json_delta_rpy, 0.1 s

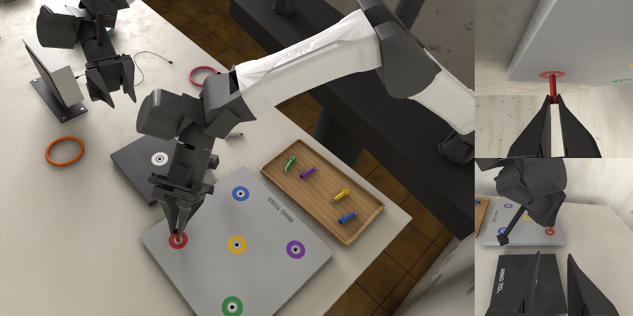R 612 -62 967, 8 93 -36, 99 -4 9, 36. L 625 159 852, 62 53 -58, -66 76 -2, 11. Camera 687 411 1406, -34 -48 -81, -85 53 4

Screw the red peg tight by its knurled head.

{"left": {"position": {"x": -0.1, "y": 0.0, "z": 0.0}, "rotation": {"roll": 0.1, "pitch": -0.1, "yaw": -0.3}, "grip": 0.07}}
